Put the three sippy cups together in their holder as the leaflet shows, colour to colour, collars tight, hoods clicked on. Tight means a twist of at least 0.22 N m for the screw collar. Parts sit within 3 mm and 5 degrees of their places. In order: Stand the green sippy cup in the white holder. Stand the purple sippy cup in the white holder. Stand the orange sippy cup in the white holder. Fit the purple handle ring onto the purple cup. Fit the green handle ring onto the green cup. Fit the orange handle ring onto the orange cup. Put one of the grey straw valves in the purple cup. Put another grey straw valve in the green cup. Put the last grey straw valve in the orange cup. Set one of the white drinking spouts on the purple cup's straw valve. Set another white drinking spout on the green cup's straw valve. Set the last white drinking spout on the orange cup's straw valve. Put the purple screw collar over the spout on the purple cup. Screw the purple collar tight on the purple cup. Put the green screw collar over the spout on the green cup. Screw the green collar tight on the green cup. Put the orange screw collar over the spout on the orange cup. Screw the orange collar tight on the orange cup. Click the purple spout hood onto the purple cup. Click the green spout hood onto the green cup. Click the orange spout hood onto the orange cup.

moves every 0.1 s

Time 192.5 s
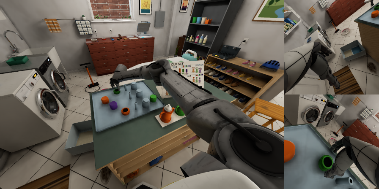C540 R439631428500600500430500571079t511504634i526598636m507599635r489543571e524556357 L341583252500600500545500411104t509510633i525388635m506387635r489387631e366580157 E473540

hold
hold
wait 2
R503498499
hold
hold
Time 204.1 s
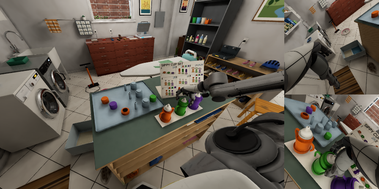C540 R571615368499600501432499573070t511507634i526592635m507593635r489545567e632515292 L341583253500600500545500411104t509510633i525388635m506387635r489387631e365579157 E473540

R501496499500493500500r500498505e493489504
R502494499500489499500e492488505
R501493498499487499500
R500492498499486500500r500500501
R499493497499485500500t500502500i500498500m500499500
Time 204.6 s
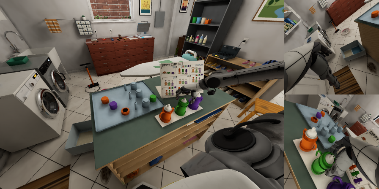C540 R572612368500600501418499557068t512509633i526593635m507593635r489543571e630512293 L341583253500600500545500411104t509510633i525388635m506387635r489387631e365579157 E473540

R500493498499477499500t501506500i500494500m500495500
R501493498499467500500i500491500m500492500
R499492499499461501500t501505500i500495500m500490500
R499495500499454500500t501505500i500495500m500495500
R500498500499448500500i500497500m500496500
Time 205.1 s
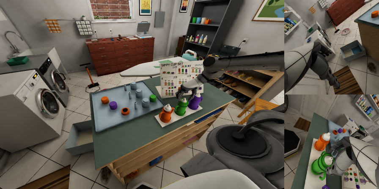C540 R571609368499600501400500491051t513517634i526584635m507583635r489543571e631520301 L341583253500600500545500411104t509510633i525388635m506387635r489387631e365579157 E473540

R501499500499446500500t501504500i500497500
R501500500499446499500t500503500m500498500
R501500500499446498500t501512499i499494500m500493499r500500497
R502500500499447498500t500499500i499500500m500500501r500501500
R502500500499447498500t500498500i500501500m500502500r500500501
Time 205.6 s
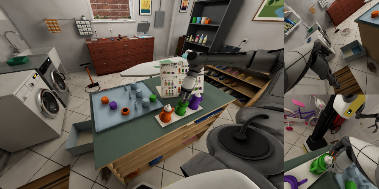C540 R571609367498600500454499411040t514523633i525580635m507579635r489544570e623531320 L341583253500600499545500411104t509510633i525388635m506387635r489387631e365580157 E473540

R501500500500448498500t499495501r500500502e480512528
R500500500500453498500
R500499500500463498500
R501499500500479498500
hold
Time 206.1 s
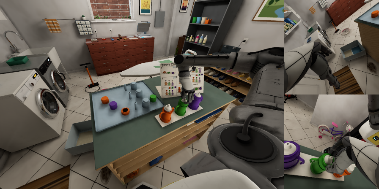C540 R571608368499600499517499401046t514520634i526582635m507582635r489544572e616535330 L341583253500600500545500411104t509510633i525388635m506387635r489387631e366579157 E473540

R502500500
hold
hold
R500501499
R501507499
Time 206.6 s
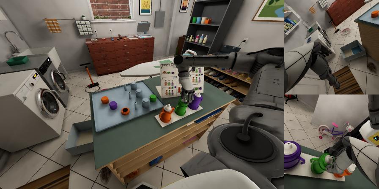C540 R571609368500600499517499401046t514520634i526582635m507582635r489544572e616535330 L341583253500600500545500411104t509510633i525388635m506387635r489387631e366579157 E473540

R502513499
R501511499501503500500
R501510499501508500500m500500502
R502510500500519500500
R502510500500531500500t500502500m500501504
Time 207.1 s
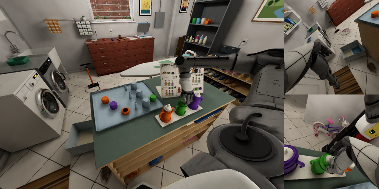C540 R572611368500600499497499400047t513518634i526581635m507581633r489544572e617536330 L341583253500600500545500411104t509510633i525388635m506387635r489387631e366580158 E473540

R502510500501542500500t501506499i500499500m500502502r500500499
R502510500501549500500t501511499i500496500m500499502r500500497
R502510500501553500500t501517497i499494499m500497501
R502510500500553500500t501519497i499493499m500496501r500500497
R502510500500553500500t501518497r500500497
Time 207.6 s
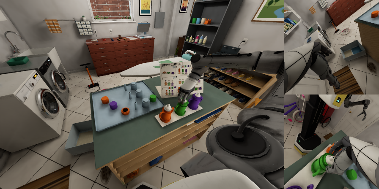C540 R571611368499600499418499442045t513519634i526580635m507581633r489544568e625530318 L341583253500600500545500411104t509510633i525388635m506387635r489387631e365580158 E473540

R502510499500553499500t501516497r500500497
R503510499500553499500t501515498i499495500r500500497
R503510499501552500500t501514498m500497501r500501497
R503511499501546500500t501513498i500496500m500498501r500501497e507483470
R503511499500540499500t501512499r500501497e504486477
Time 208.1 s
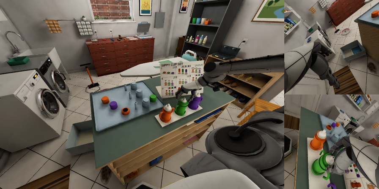C540 R571612369499600500405499530045t514520634i526580635m507581633r489545563e631519300 L341583253500600500545500411104t509510633i525388635m506387635r489387631e366579158 E473540

R503511499500535499500t501511499i500497500m500499502r500501497
R503511499500527499500t501509499
R502511499499519499500t500508499i499498500r500501499
R503511500499516499500t500507499m499500501
R503510499499515500500t500506499i500499500r500500501e499497499
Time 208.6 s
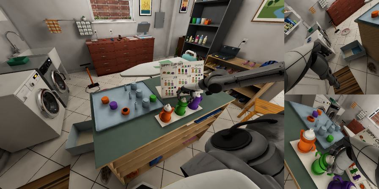C540 R571612369500600502426499567045t513519634i525580635m507581633r489546561e630510294 L341583253500600500545500411104t509510633i525388635m506387635r489387631e366579158 E473540

R502509498499513500500t500504500m500501501e504505497
R502505499498508500500t500501500m500500501r500499500e503504498
R503500499t500499500i500501500m501500500r500500499e499498499
R502495499m500501500e497494498
R502492499500498499500t500501500i500502501m500503502r500498510
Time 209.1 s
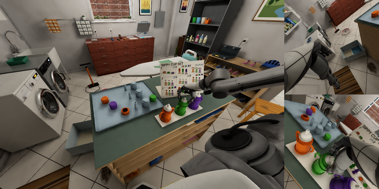C540 R571610368499600500432500573047t513518634i526581635m507581633r489545561e629509290 L341583253500600499545500411104t509510633i525388635m506387635r489387631e365579157 E473540

R502494499500492499500t500506500i500499501m499501502
R501497499500487500500t501512499i500496500m500497501r500499506e500501504
R500499499500485500500t500499500i499500500m500499500
R500499499500484500500t499497500i500501500r500500501
R501500498499479500500
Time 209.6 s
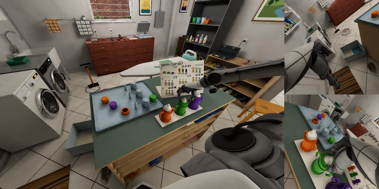C540 R572609368500600501416499554044t514521634i525581635m507582635r489543570e630511291 L341583253500600500545500411104t509510633i525388635m506387635r489387631e365579157 E473540

R500500499499469500500
R499499499499462500500t500499500
R500499500499455500500
R501500500499450500500
R501500500499447500500
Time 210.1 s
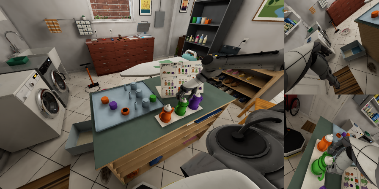C540 R571609367499600501403499477046t514520634i526581635m507582635r489543571e630522304 L341583253500600500545500411104t509510633i525388635m506387635r489387631e365579157 E473540

R501500500499446499500
R501500500499446499500
R501500500499446498500
R501500500500447498500
R501500500500447498500e479511530
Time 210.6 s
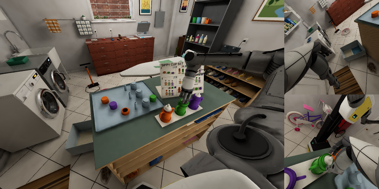C540 R571609367498600500467499405046t514520634i526581635m507582635r489543571e622532322 L341583253500600499545500411104t509510633i525388635m506387635r489387631e365579157 E473540

R501500500500452498500
R501500500500459498500
R501500500500474498500
hold
hold
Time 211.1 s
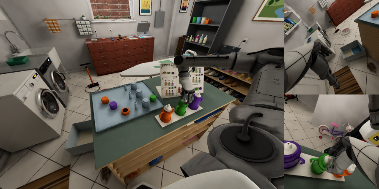C540 R571609368500600499517499401046t514520634i526581635m507582635r489543571e616535330 L341583253500600500545500411104t509510633i525388635m506387635r489387631e366580157 E473540

hold
R501500499
R501503499
R501509499
R501513500
R501511500500503500500
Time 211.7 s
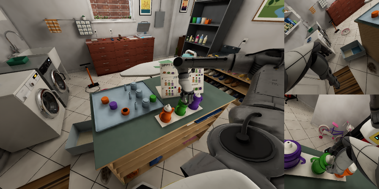C540 R572612368500600499517499401047t513519634i526582635m507582634r489543571e616536331 L341583253500600500545500411104t509510633i525388635m506387635r489387631e366580157 E473540

R501510500501511500500m500499502
R502510500501523500500
R502510500501535500500t500502500i500501500m500500503
R502510501501545500500t500503500m500500504
R502510500501551500500t501504500
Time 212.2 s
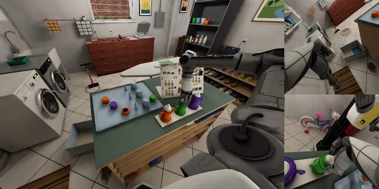C540 R572612368500600499468499405047t513518634i526581635m507581633r489543571e620534327 L341583253500600500545500411104t509510633i525388635m506387635r489387631e366580158 E473540

R502510500501553500500
R503510500501553500500m499501504
R503511500501553500500t501506500m499502505
R503511500501553499500
R503511499500553499500t501507500
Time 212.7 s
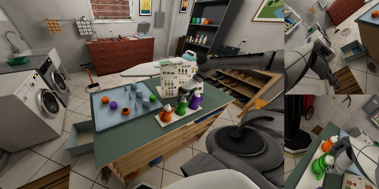C540 R571612369499600500403499475048t513517634i526582635m506580634r489543571e629525309 L341583253500600500545500411104t509510633i525388635m506387635r489387631e366580158 E473540

R503511499500550499500m500503505e510483466
R504512499500544499500t501508500m500504505
R504512499500538499500t501508499m500504505
R504512499499533499500t501509499m500505505
R503512499499525499500
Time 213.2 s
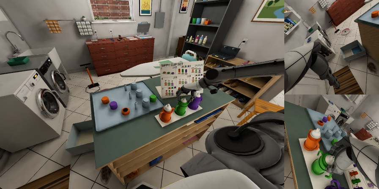C540 R572612369499600502414498550046t513519634i526582635m507582635r489543571e632515295 L341583253500600500545500411104t509510633i525388635m506387635r489387631e366580158 E473540

R503512499498518499500
R503513499498516499500
R503512498497515499500
R501510497497511499500t501504500i500502500m500506504
R502505499t501503500m500507503
